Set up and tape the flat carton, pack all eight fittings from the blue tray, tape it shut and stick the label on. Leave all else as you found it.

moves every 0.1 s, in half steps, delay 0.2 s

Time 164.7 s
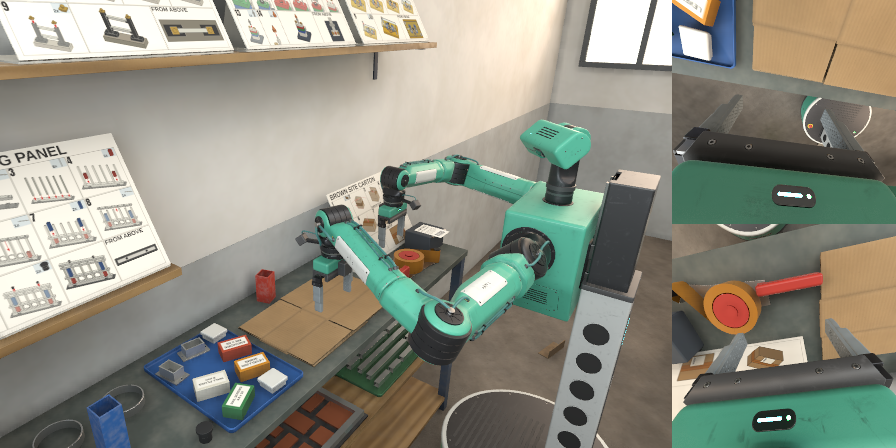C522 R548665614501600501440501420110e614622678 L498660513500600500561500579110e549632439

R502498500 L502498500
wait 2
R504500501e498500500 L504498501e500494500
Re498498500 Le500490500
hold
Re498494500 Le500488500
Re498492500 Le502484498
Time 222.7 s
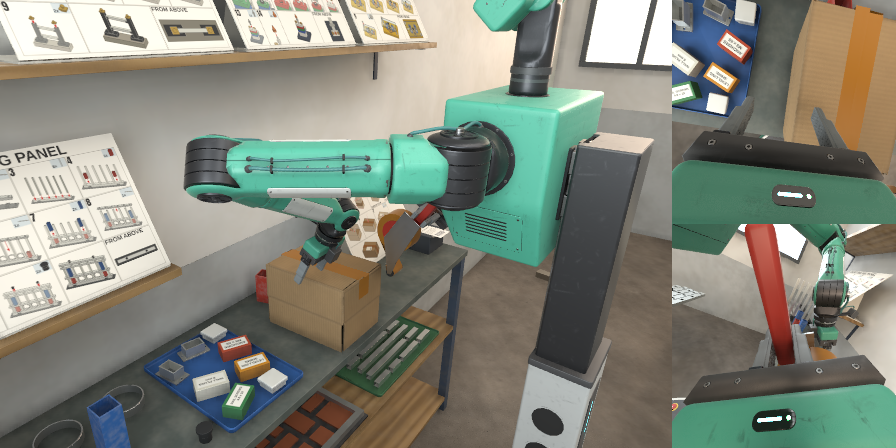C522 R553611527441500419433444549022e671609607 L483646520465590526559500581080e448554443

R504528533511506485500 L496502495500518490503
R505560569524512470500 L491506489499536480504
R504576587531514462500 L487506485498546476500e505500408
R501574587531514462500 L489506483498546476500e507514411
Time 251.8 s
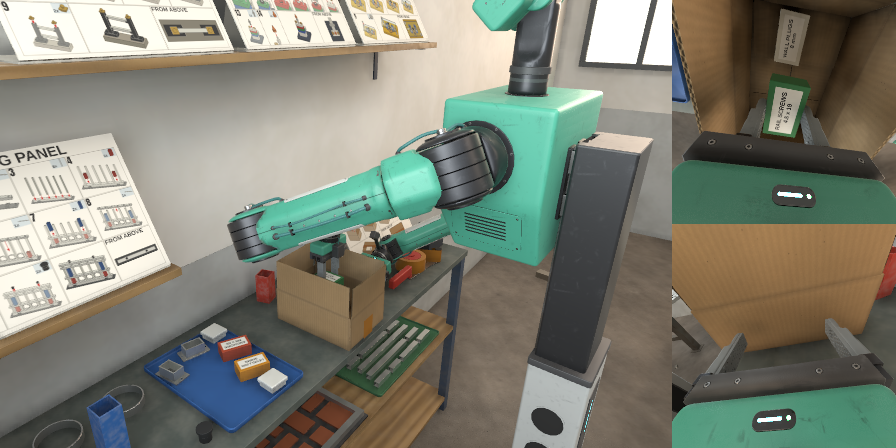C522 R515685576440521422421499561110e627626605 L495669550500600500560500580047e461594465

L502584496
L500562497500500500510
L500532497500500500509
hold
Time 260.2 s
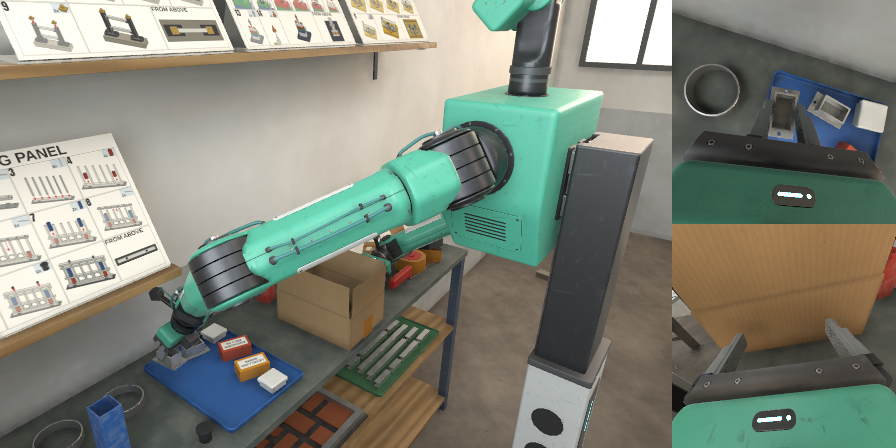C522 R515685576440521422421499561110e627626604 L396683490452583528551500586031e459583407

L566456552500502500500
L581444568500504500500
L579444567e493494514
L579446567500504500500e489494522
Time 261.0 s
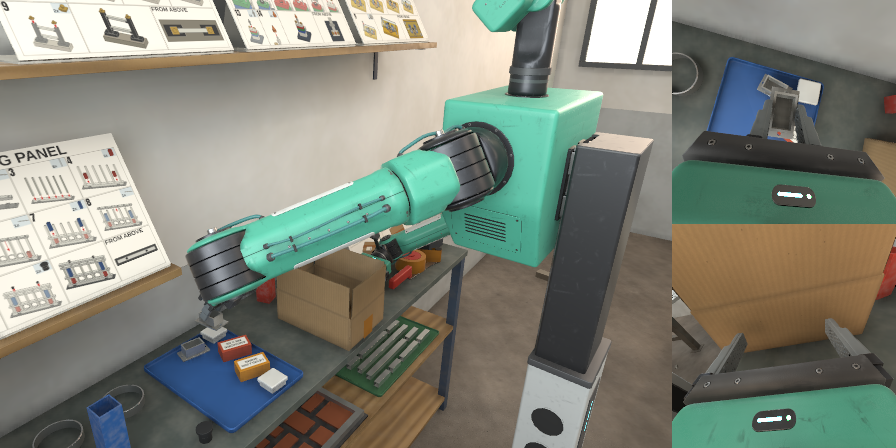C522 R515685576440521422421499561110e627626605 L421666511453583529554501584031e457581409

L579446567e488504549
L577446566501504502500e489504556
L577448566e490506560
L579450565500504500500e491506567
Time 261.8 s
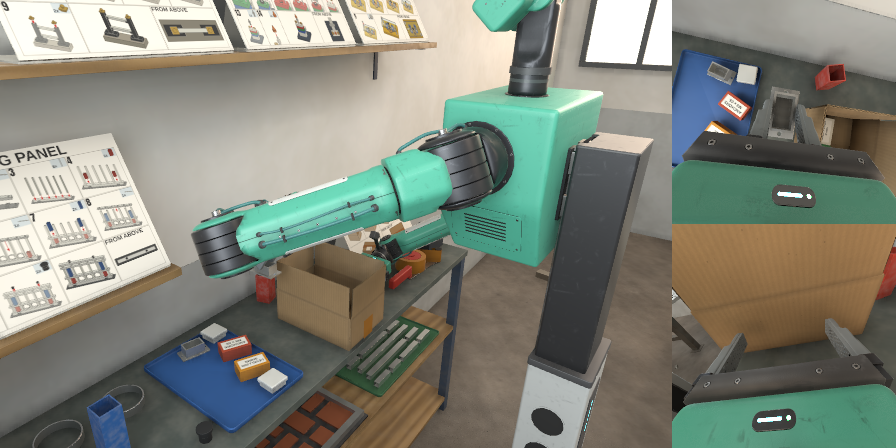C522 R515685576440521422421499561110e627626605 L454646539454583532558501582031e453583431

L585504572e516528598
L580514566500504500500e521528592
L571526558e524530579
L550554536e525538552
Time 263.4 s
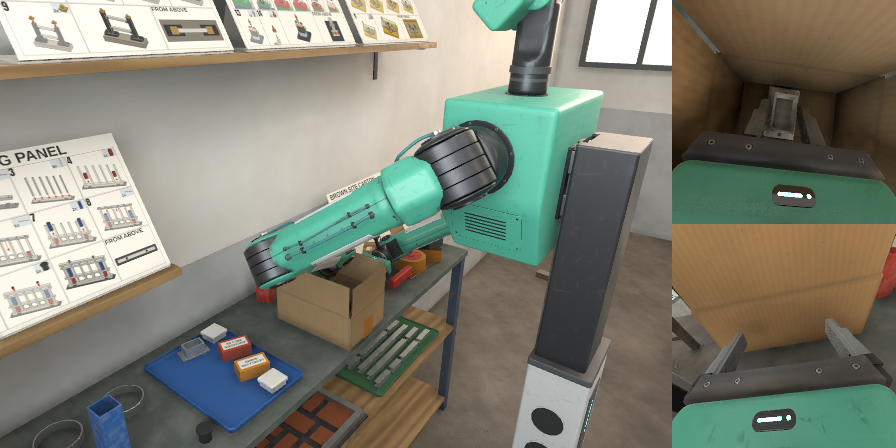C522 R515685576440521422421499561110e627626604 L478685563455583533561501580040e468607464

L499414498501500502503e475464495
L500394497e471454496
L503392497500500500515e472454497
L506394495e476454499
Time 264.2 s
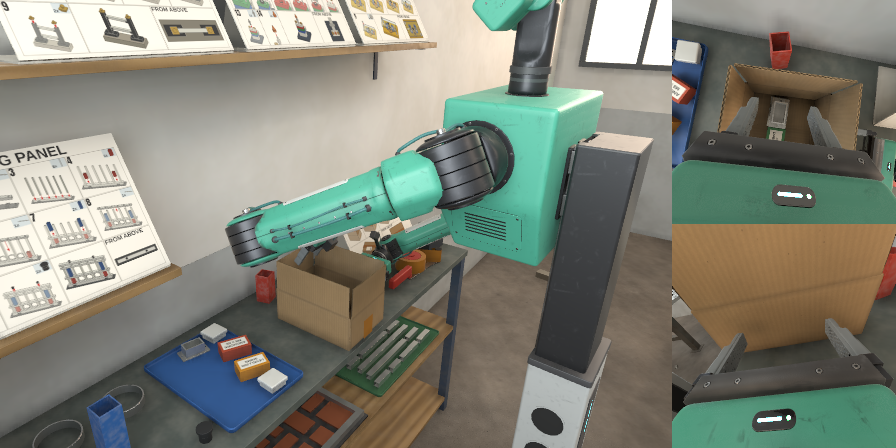C522 R515685576440521422421499561110e627626604 L479652561456583533560500580069e460594462

L439478429492464484500e484484449
L430492421492460481500e487488440
L430498421492460481500e490490441
L432510424493458479500e494496443
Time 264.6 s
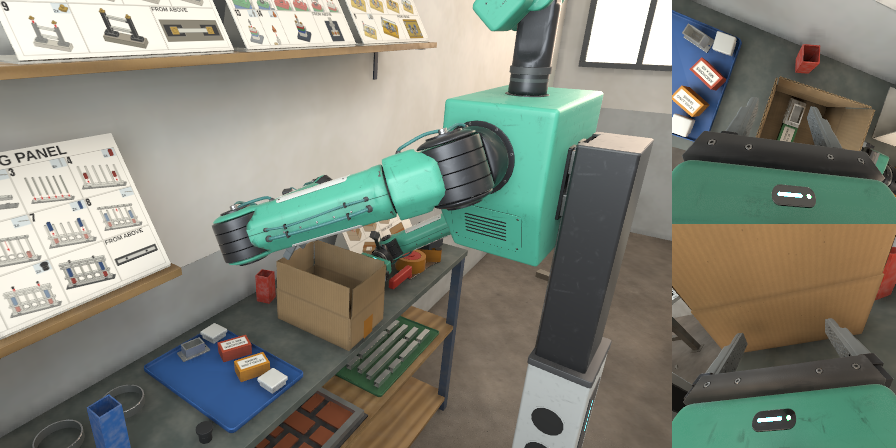C522 R515685576440521422421499561110e627626605 L469644549459589520542499591069e456589454

L439528429495458478500e500504446
L444548435498458478500e505512449
L448560439501458479500
L450570443503460479500
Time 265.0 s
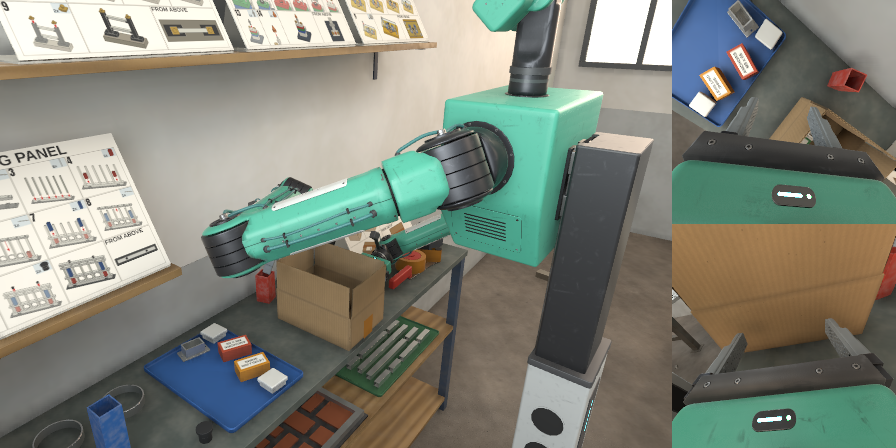C522 R515685576440521422421499561110e627626605 L455648534469595505513499599069e455588441

L451572444503460479500
L451572444503458479500
L453572446503458479500
L453572446503460479500e510518481
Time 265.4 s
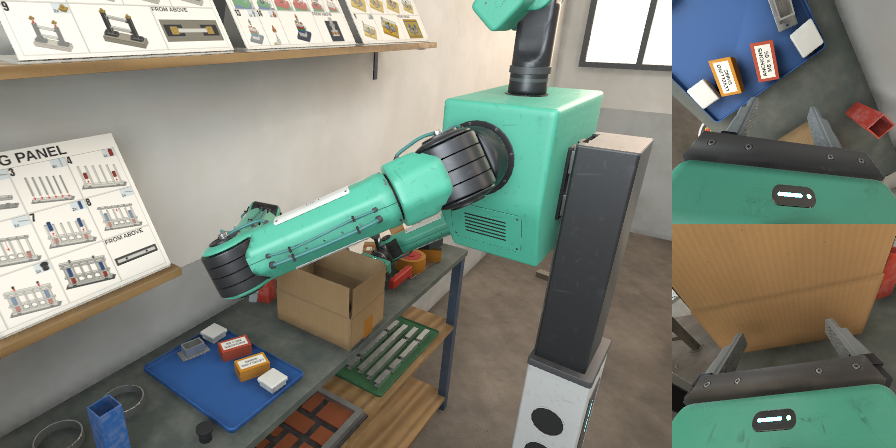C522 R515685576440521422421499561110e627626604 L444663523484599500482497598069e457592431

L455566449503462482500
L471540467503476487500
hold
L503498500
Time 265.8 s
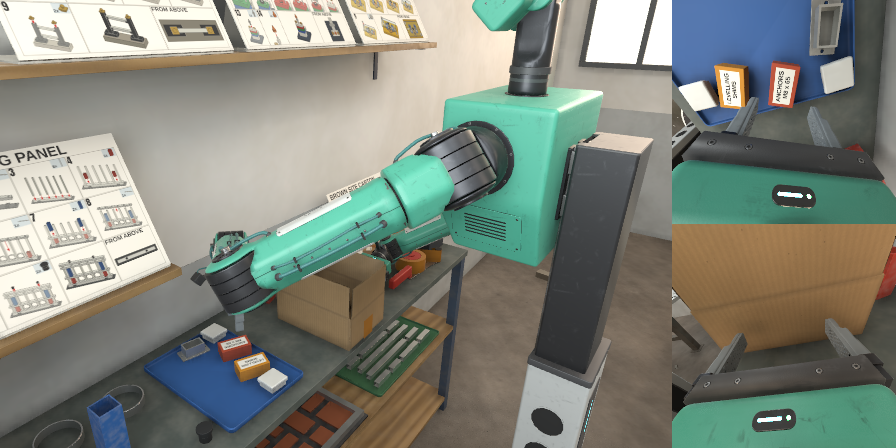C522 R515685576440521422421499561110e627626604 L434678512499600499455500589069e459596426

hold
hold
L502498499
hold
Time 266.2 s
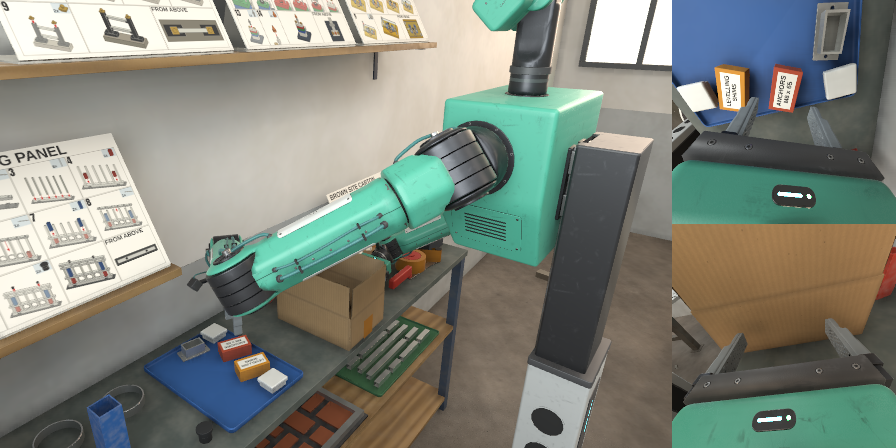C522 R515685576440521422421499561110e627626604 L434678512500600500454500589069e460597426

L500498500
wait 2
L502498499
hold
L502512499
L500540497500498500500
L502558496
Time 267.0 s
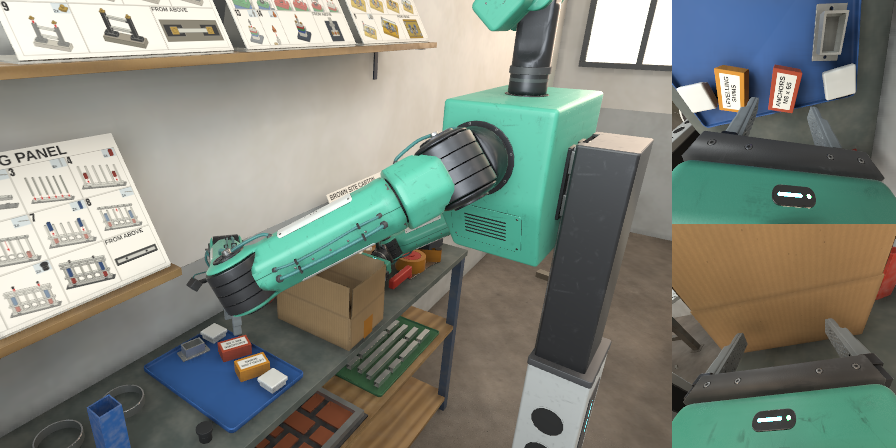C522 R515685576440521422421499561110e627626604 L433678512500600500454500589069e460597426

L499558496
L500550497
L502544499
L503534497
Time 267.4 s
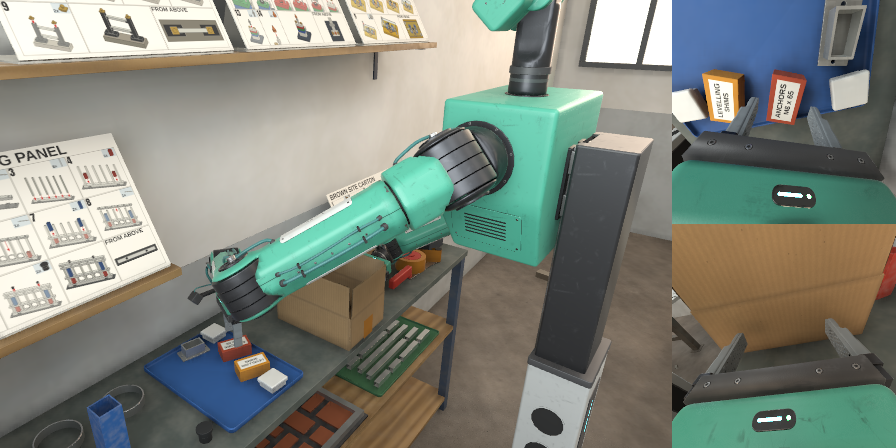C522 R515685576440521422421499561110e627626604 L433689511501600500454501589069e462602428

hold
hold
hold
L502498499500500500475
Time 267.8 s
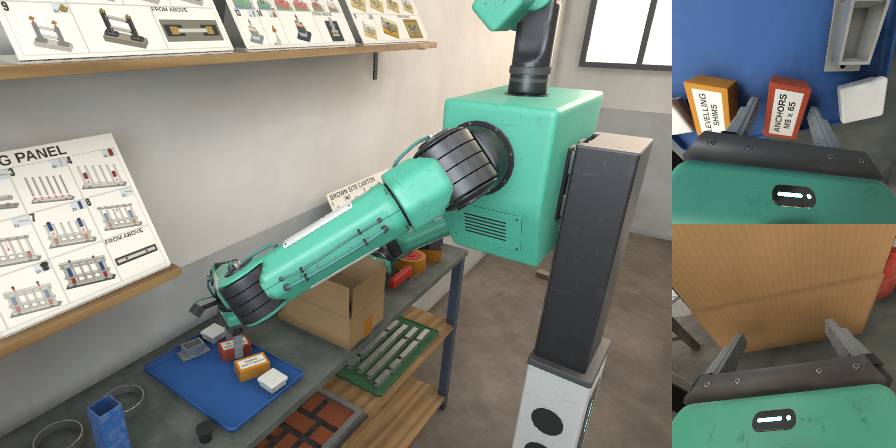C522 R515685576440521422421499561110e627626605 L433696511501600500454500589069e464605430

hold
hold
hold
L502480499500500500494
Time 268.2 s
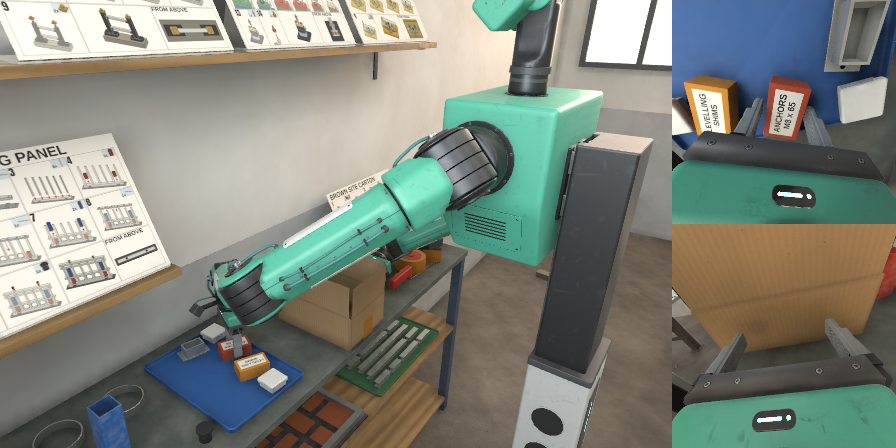C522 R515685576440521422421499561110e627626604 L433696511501600500454500589047e464605430

L502448499e487474490
L500420500
L501410502
L503428500
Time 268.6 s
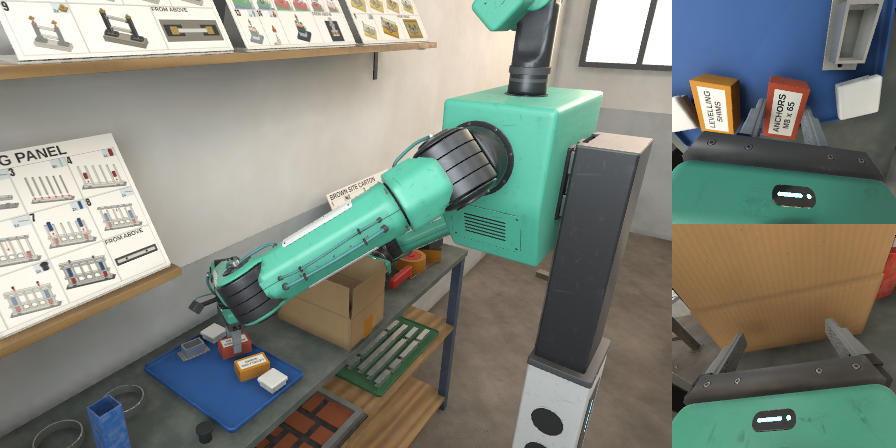C522 R515685576440521422421500561110e627626604 L433692511501600500454501589047e462603429

L503462500500498500500
hold
hold
hold
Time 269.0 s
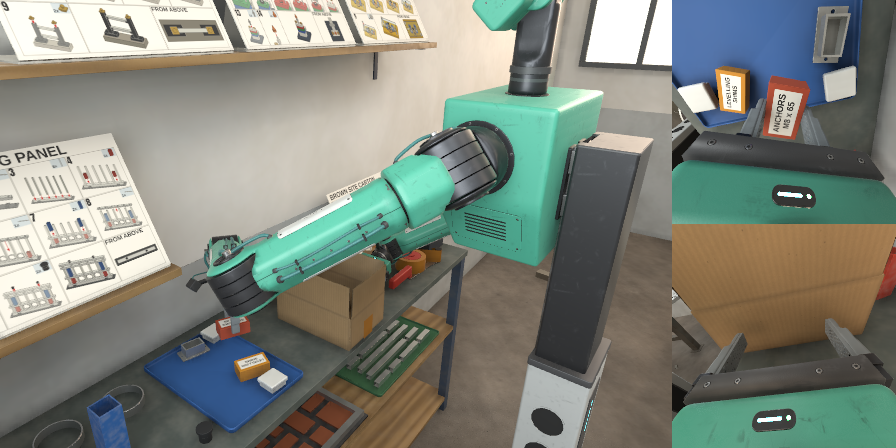C522 R515685576440521422421499561110e627626604 L433678511500600500453500588047e460597425

L528466516500518500505
L556436534500534500500
L570418544501540502500
L571420543500540500500e485476523
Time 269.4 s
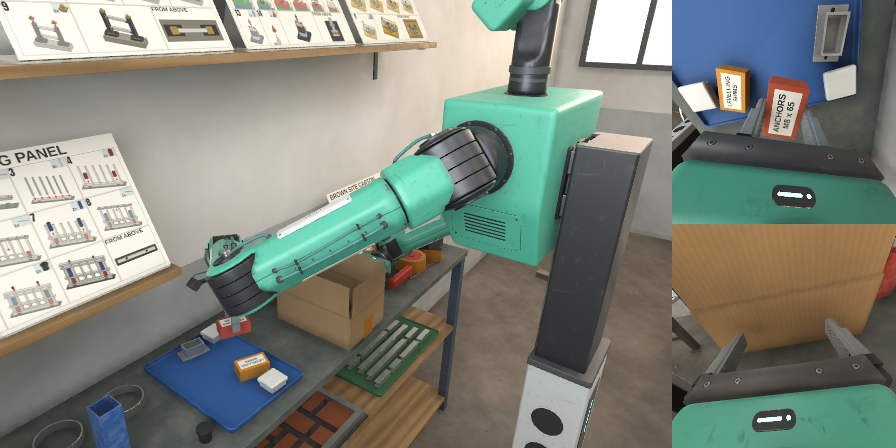C522 R515685576440521422421500561110e627626604 L435677512501600500457501590047e460597425

L568420542500540500500e484474528
L567422541499540498500e487480534
L567424541499540498500e488480539
L568426542500540500500
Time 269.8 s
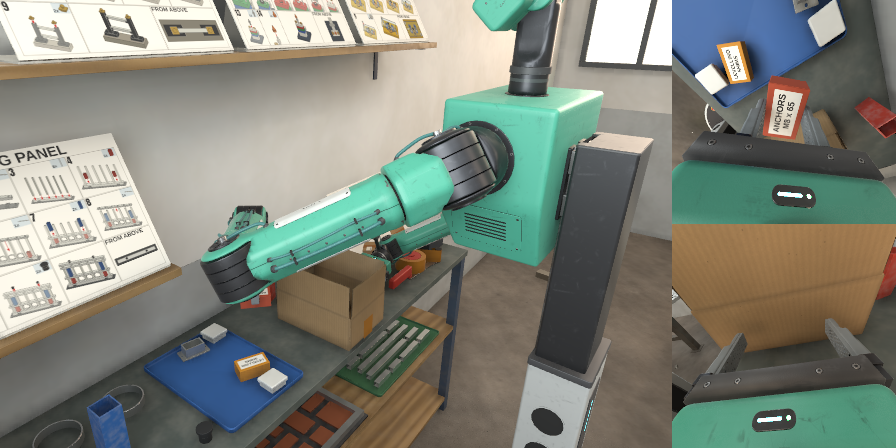C522 R515685576440521422421499561110e627626604 L449660521500600500485500599047e457592428

L574436546500540500500
L578452547500540500500
L585472550500540500500
L587488553502540499500
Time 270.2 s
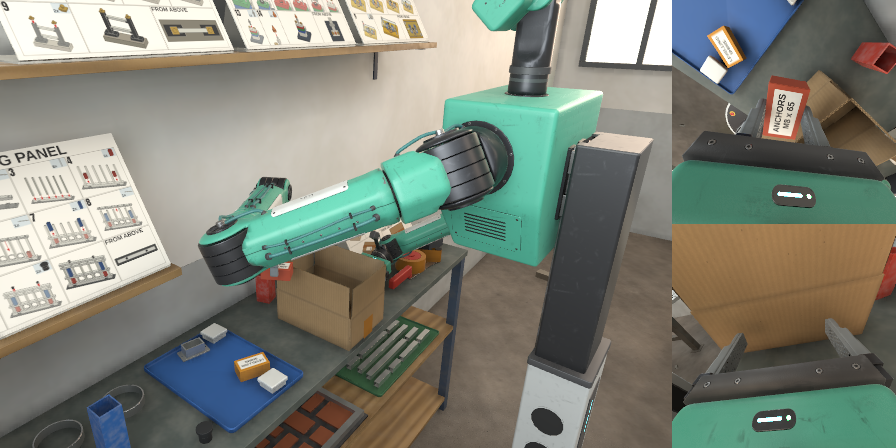C522 R515685576440521422421499561110e627626604 L463646530499600500514500599047e455588437

L591500554502540499500e509508578
L590506553500540500500e514508579
L579520546500534500500e519518570
L563540536500526500500e522524555
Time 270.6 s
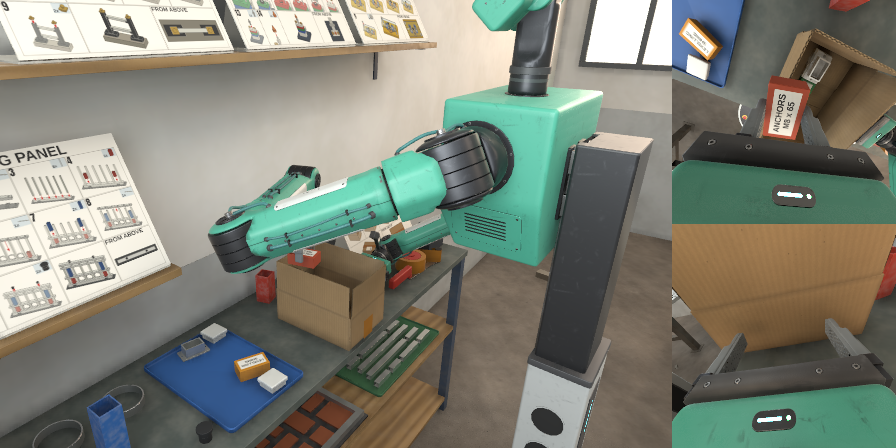C522 R515685576440521422421499561110e627626605 L481643541500600500542500591047e456589451

L539566519500516500500e521532532
L518584509502508499500e521538513
L506598498e521542501
L502602496e523542499
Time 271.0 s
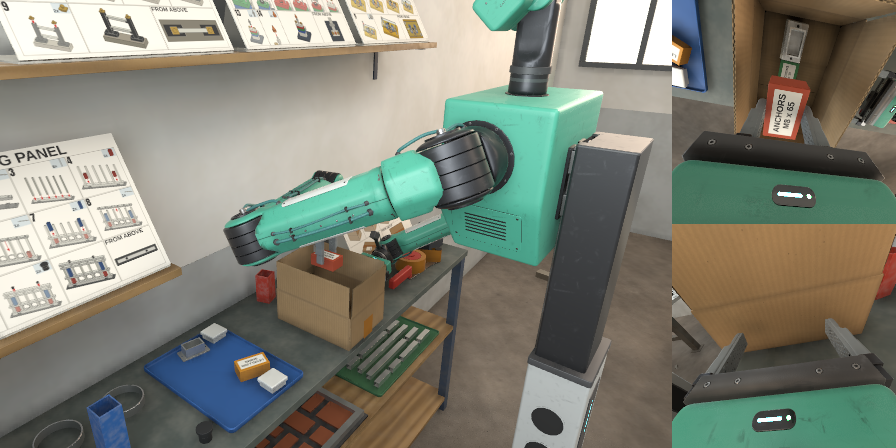C522 R515685576440521422421499561110e627626605 L494651549499600500560501580047e460594462

L502604496e524542501
L500598497
L500580497
L500560497500502500510
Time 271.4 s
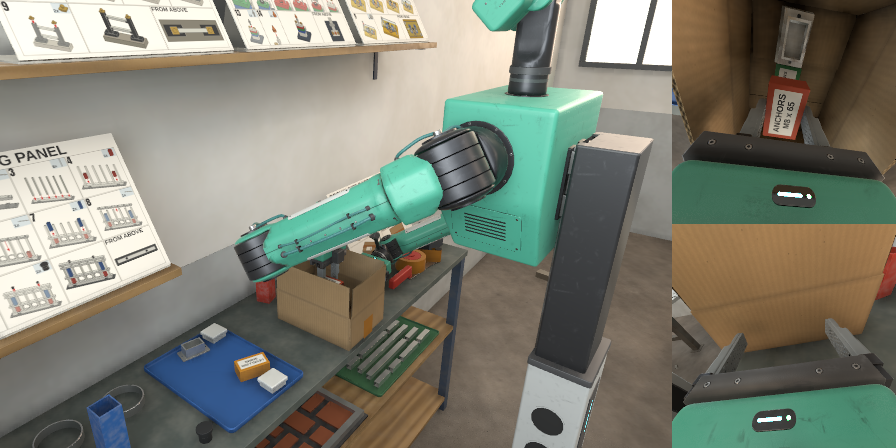C522 R515685576440521422421499561110e627626605 L495673549500600500560500580047e465603462

L500532497501502502509
hold
L500498497
L500490497
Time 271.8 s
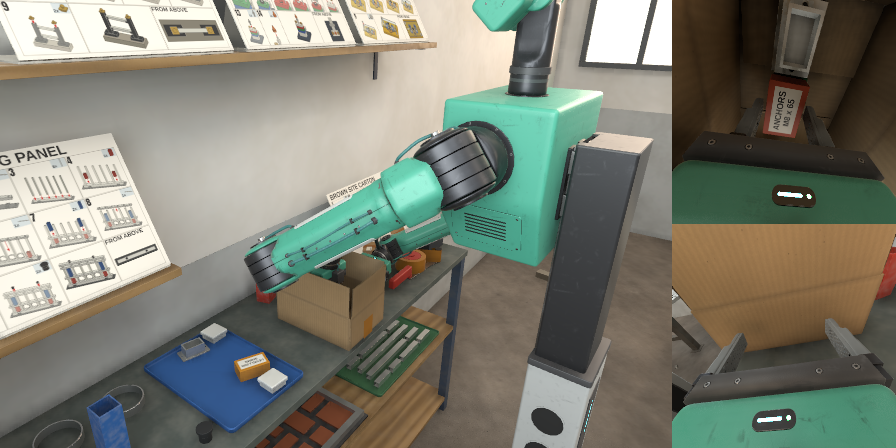C522 R515685576440521422421499561110e627626605 L495687549500600500561500579057e469609463

L499454498
L500412500500498500503e476464502
L502390499e471454503
L502388499500500500511e474454503
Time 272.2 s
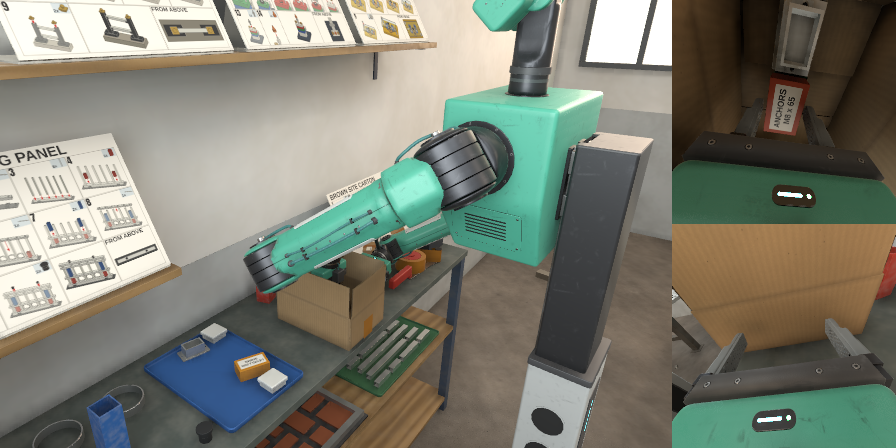C522 R515685576440521422421499561110e627626605 L495683549500600500561500579056e468608462

L500390497e477456503
L498396491499500498506
L489416470
L478440445
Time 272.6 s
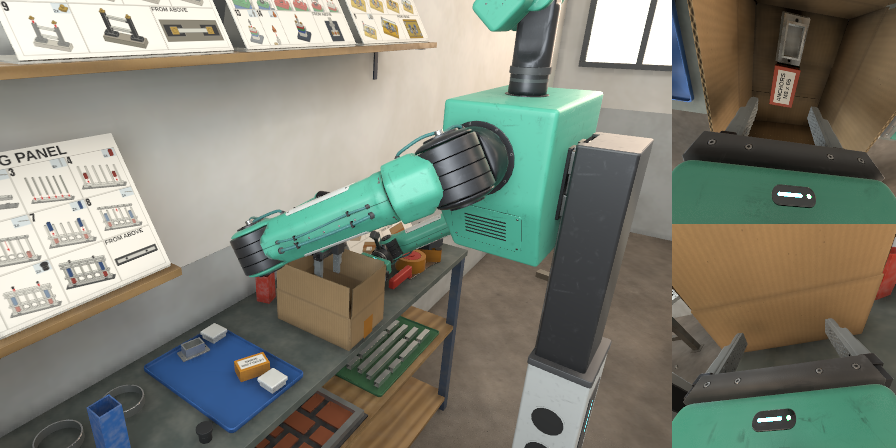C522 R515685576440521422421499561110e627626605 L495658549500600501561500579076e461596462

L467466421500502500500
L460484404
L457496398500502500500e486476398
L457504401
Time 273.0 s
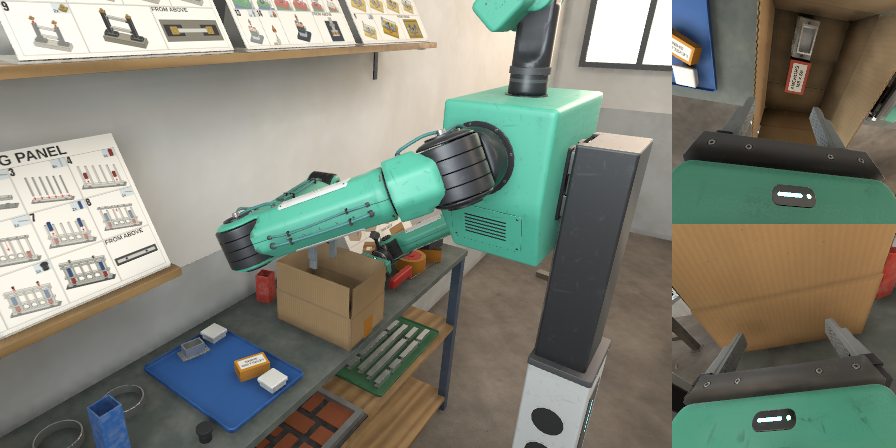C522 R515685576440521422421499561110e627626605 L491647540500600500561500579076e457592452

L459518406497502500500
L462534410497502500500
L464550415500502500500
L465562417500502500500
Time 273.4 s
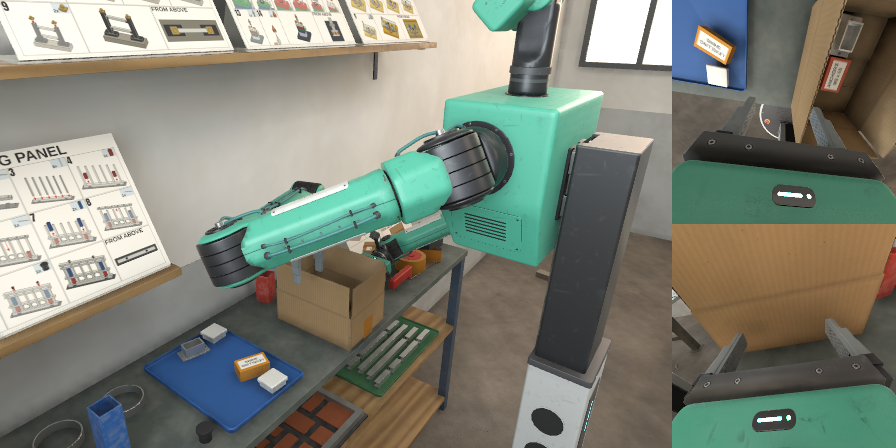C522 R515685576440521422421499561110e627626604 L481648519500600500562500578076e455587430

L467566419
L467568419500502500500
L467566419e519488438
L468566420498502501500
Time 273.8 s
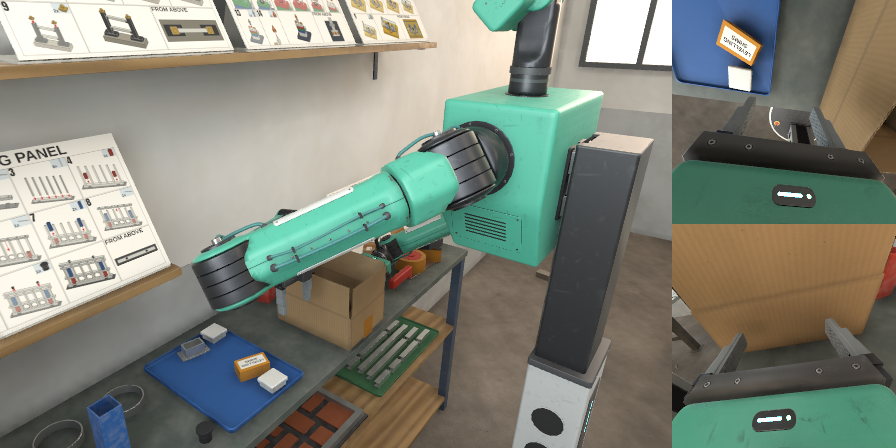C522 R515685576440521422421499561110e627626605 L474661502500600500563500577076e459587412

L467566421498502501500
L469562424500502500500
L481538451501502502500
hold
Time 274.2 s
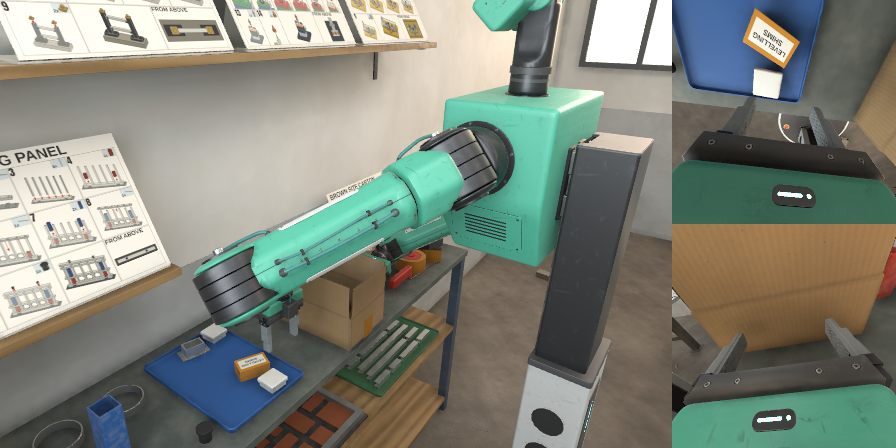C522 R515685576440521422421499561110e627626604 L466675485500600500564500577076e463585399

L502498499
hold
hold
hold
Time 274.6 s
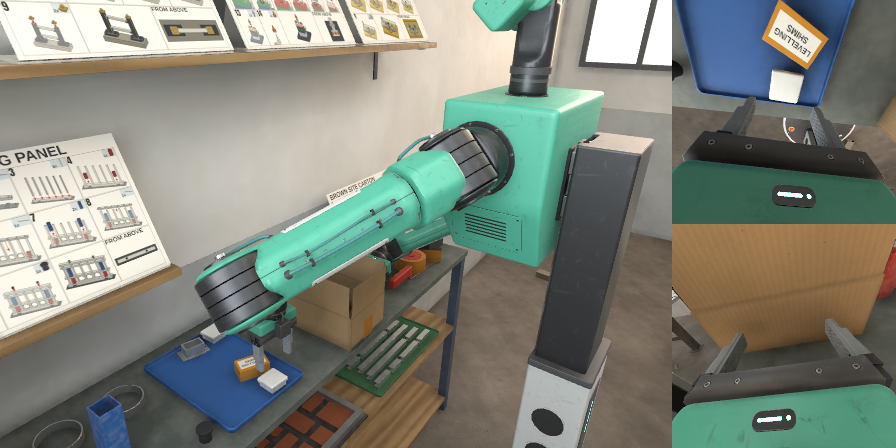C522 R515685576440521422421499561110e627626604 L463680479500600500565500576076e465584395

L503526500
L501554502499500498500
L503562500
L503554500
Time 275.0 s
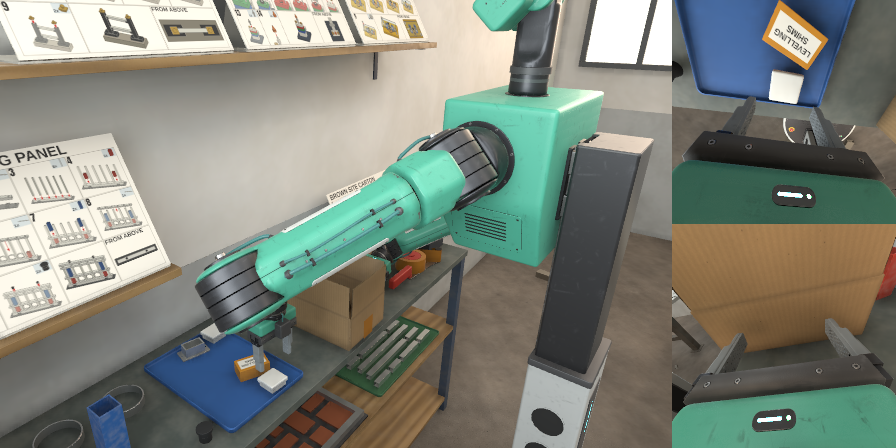C522 R515685576440521422421499561110e627626604 L463682479499600500565500576076e465585396

L503548500e499522521
L503544500
L502526499
hold
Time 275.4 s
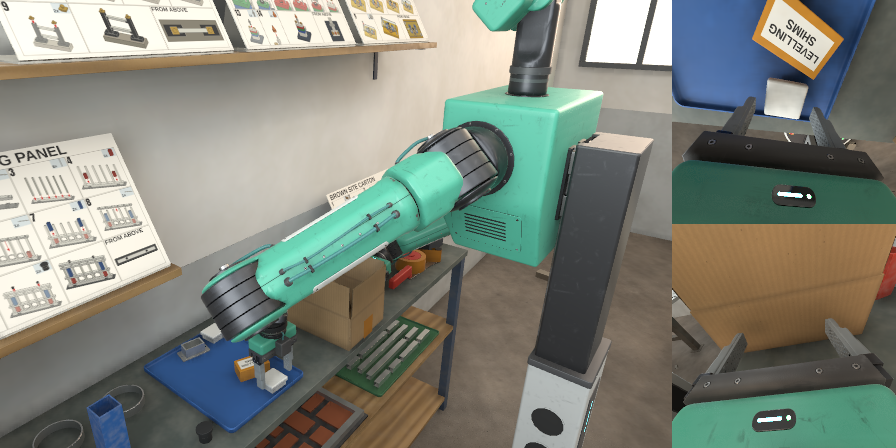C522 R515685576440521422421499561110e627626605 L463695479501600499565500576076e465591400

hold
L503496500501500502474
hold
L500498500500500500500
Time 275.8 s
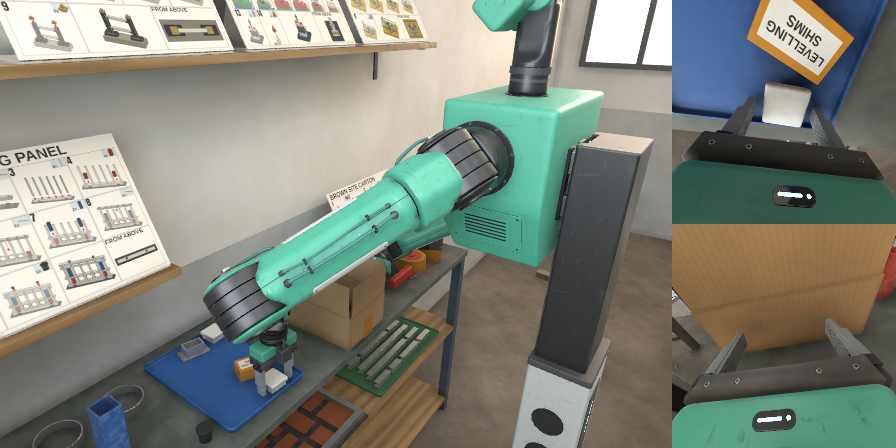C522 R515685576440521422421499561110e627626605 L463698479500600500565500576076e465593401

hold
L502498499500500500494
hold
L503492500
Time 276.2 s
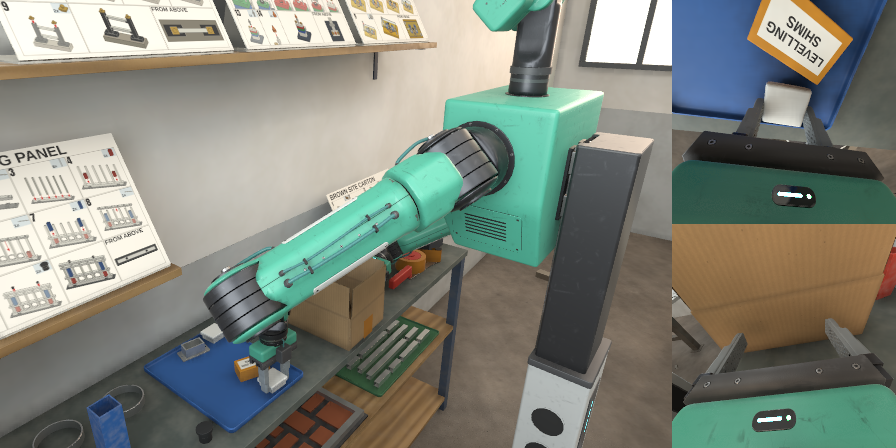C522 R515685576440521422421499561110e627626604 L463698479500600500565500576053e465592401

L503464500
L501434502
L500416500
L502420499
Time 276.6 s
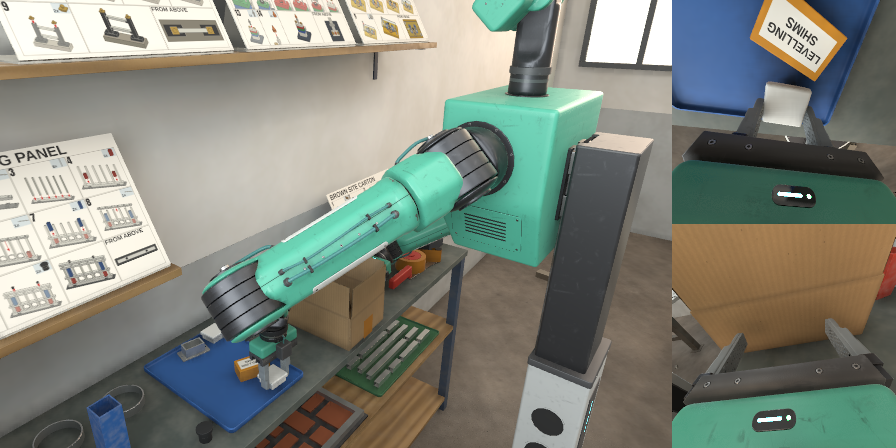C522 R515685576440521422421499561110e627626605 L463693480500600500565500576053e465591400

L503448500
hold
hold
hold
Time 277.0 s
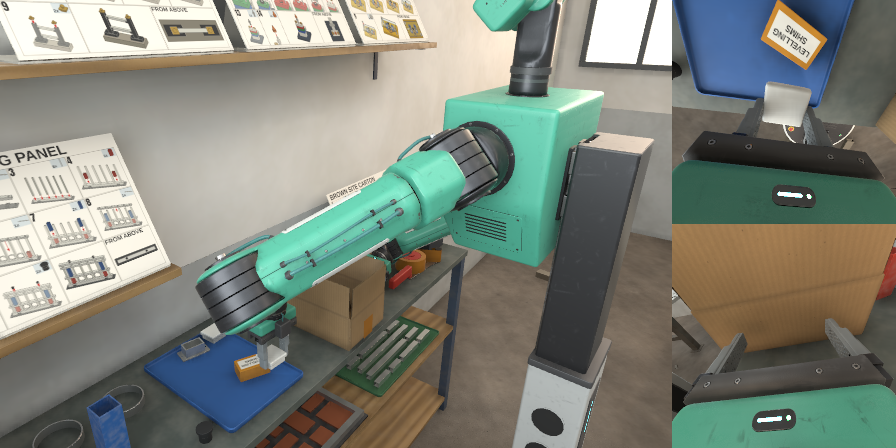C522 R515685576440521422421499561110e627626605 L463680480500600500565500576053e465585395

L520470528500518500505
L537440555500536500500e479494538
L546426571500546500500
L547428570500546500500
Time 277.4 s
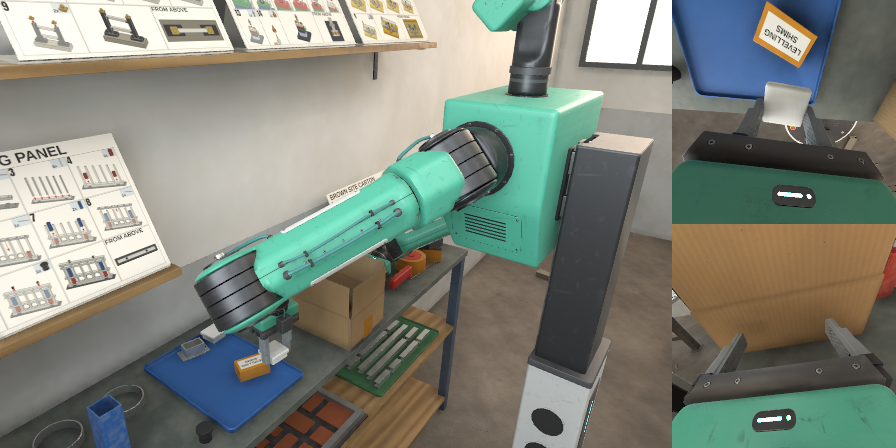C522 R515685576440521422421499561110e627626605 L466677483500600500571500570053e464585396

L547428570500546500500
L546428568500546500500
L546428568499546498500
L546430568500546500500
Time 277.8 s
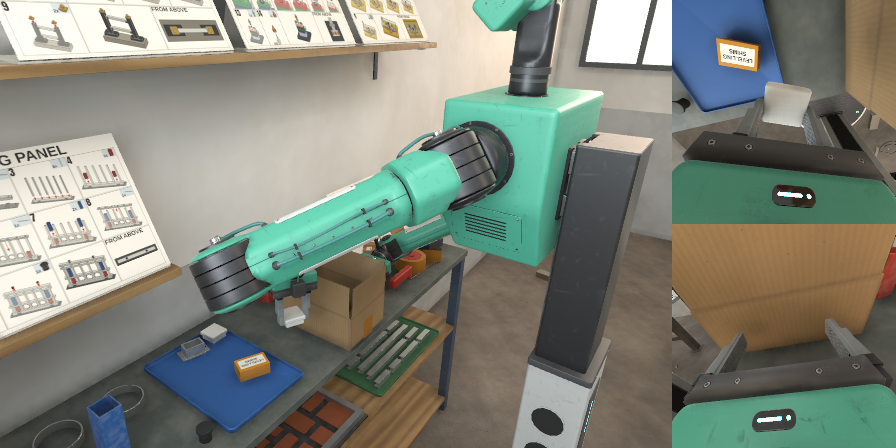C522 R515685576440521422421499561110e627626604 L475662498500600500590500543053e459584407

L548436572500546500500e478492583
L550446573500546500500e480490592
L552462576500546500500
L554478582500546500500
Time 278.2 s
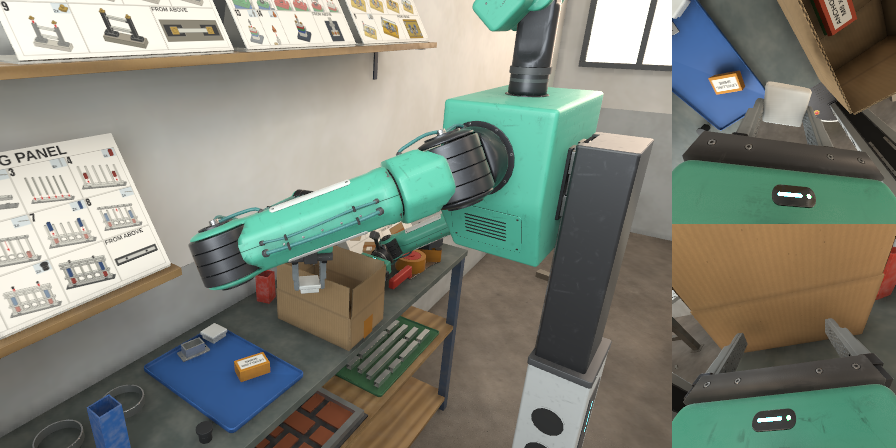C522 R515685576440521422421499561110e627626604 L485648512500600500600500510053e455583422

L558492587502546499500
L560500588502546499500
L560504588500546500500
L558506587500544500500e520502610
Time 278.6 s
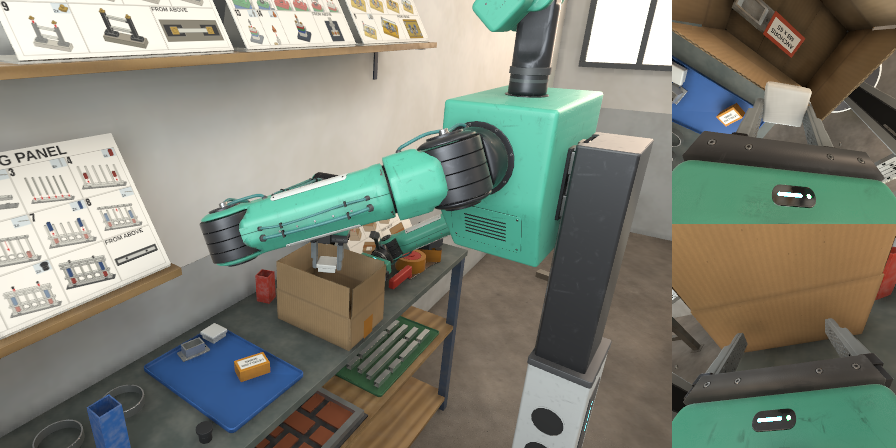C522 R515685576440521422421499561110e627626605 L496644530500600500597500476053e453584444

L553516578500540500500
L545528564503534500500
L531552544503524500500
L517572524502514499500
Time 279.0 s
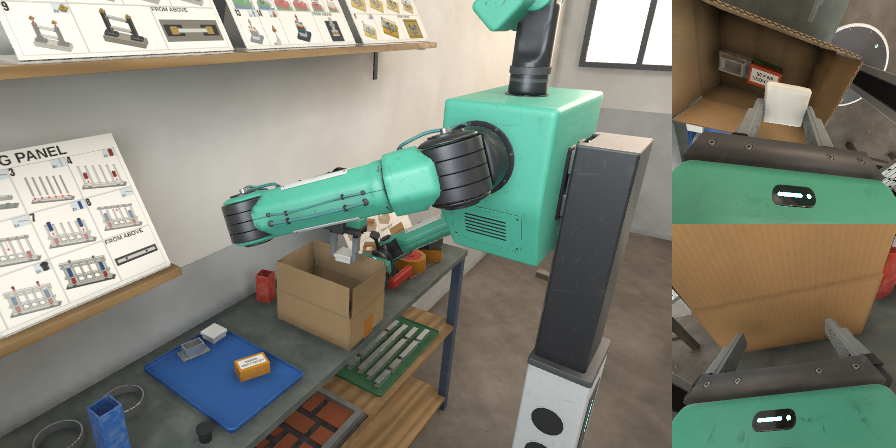C522 R515685576440521422421499561110e627626605 L508647547500600499585499448053e458585467

L509592508500508500500
L503600500
L499606496
L499604496e523542499
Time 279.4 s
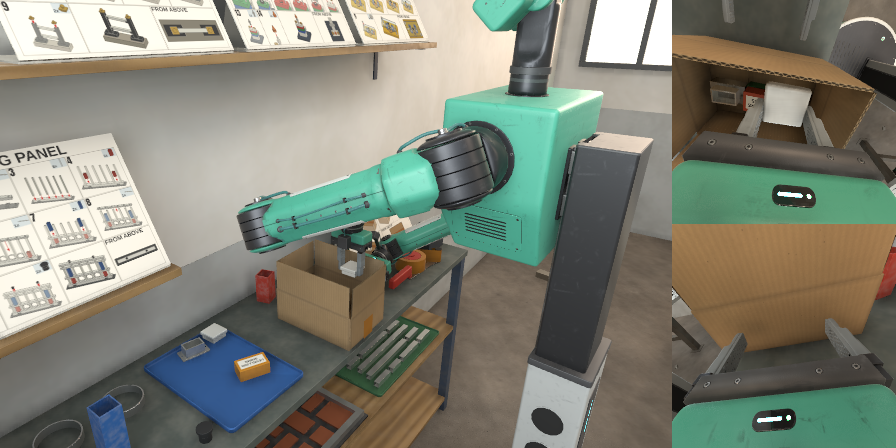C522 R515685576440521422421499561110e627626605 L511664553500600499579499439053e463593474

L502602496
L502596496
L502582496
L500560497501500502510
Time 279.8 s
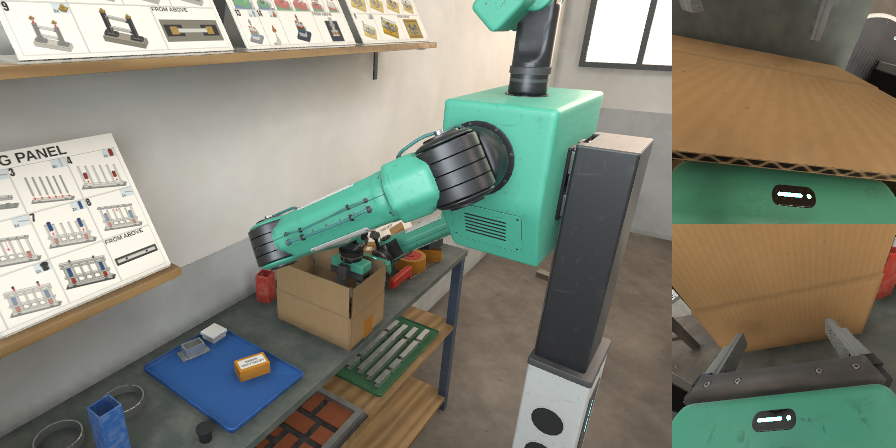C522 R515685576440521422421499561110e627626605 L511686553500600499580499439053e469602474

L500530497501500502509
L500508497
hold
L499492498
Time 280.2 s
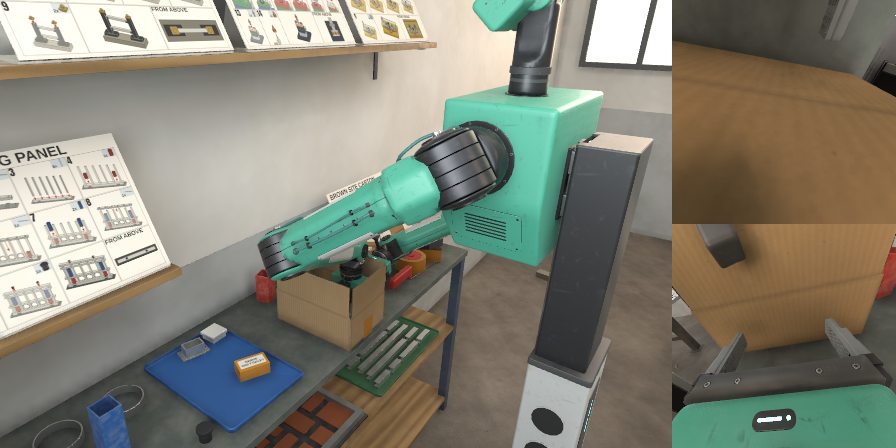C522 R515685576440521422421499561110e627626605 L512697553500600500580500439062e473609475

L499454498
L500412497e472460497
L502390499e466448499
L502388499502500499506e470450501
